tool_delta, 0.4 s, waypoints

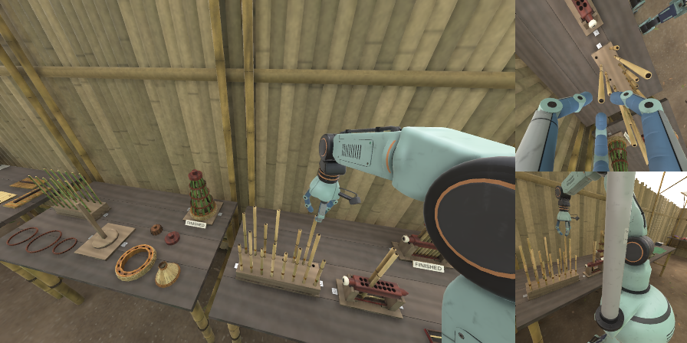R 210 453 418, 0 100 0, -96 0 -28, 32, tips 0 -24 147, 20 12 146, -21 12 146. Base. Head 11 34. Camera 854, 0 56 83, 100 0 0

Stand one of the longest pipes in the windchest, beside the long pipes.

R500500512500500500490t500506499i496497500m504498500
